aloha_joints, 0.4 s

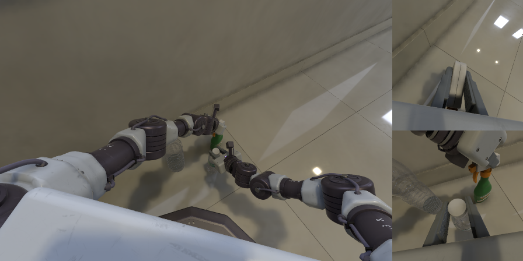R joints 45 19 -113 71 22 -18 -112, 525 30 208, 60 58 -56, 69 -72 0, 32. L joints 48 3 -85 31 -11 -12 -109, 682 24 199, 60 -28 -75, -41 -91 0, 24. Torso joints 291. Camera 122 16 989, 53 13 -84, 23 -97 0
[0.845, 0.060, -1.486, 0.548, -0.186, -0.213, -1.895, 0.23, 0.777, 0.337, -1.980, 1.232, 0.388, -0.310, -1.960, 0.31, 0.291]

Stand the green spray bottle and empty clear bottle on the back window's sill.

[0.844, 0.061, -1.486, 0.549, -0.186, -0.214, -1.895, 0.16, 0.777, 0.337, -1.981, 1.233, 0.388, -0.310, -1.960, 0.29, 0.291]
